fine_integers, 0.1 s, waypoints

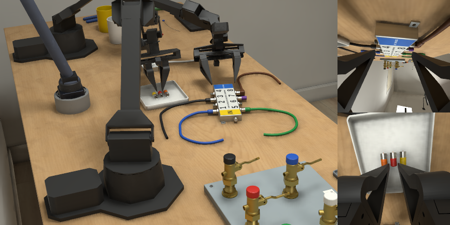R 254 -30 27, 1 -21 -98, -100 4 -2, 15. L 432 -97 45, -18 -79 -59, 97 -23 0, 66. Camera -152 -1491 731, 25 85 -46, 95 -31 -5
25426,-2981,2657,20708,-21549,2390,1527,43178,-9692,4525,18746,14815,-9473,6600

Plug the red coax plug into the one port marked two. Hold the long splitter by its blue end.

25435,-2953,2388,20549,-21667,2430,1527,43270,-9732,4501,18817,14799,-9461,6600
